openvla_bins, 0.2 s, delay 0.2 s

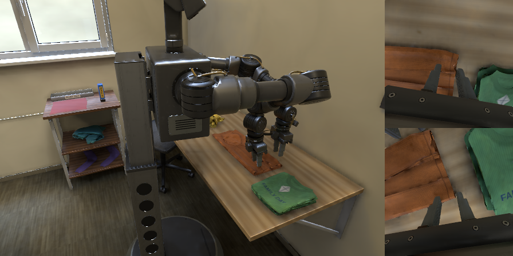R 297 153 1116, 18 84 51, 27 46 -85, 32. L 415 114 1173, 2 89 46, 27 44 -86, 32. Base. Camera 723, -1 -89 -45

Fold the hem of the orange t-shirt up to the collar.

127 134 131 128 123 125 74 129 137 130 128 123 126 74 128 128 128
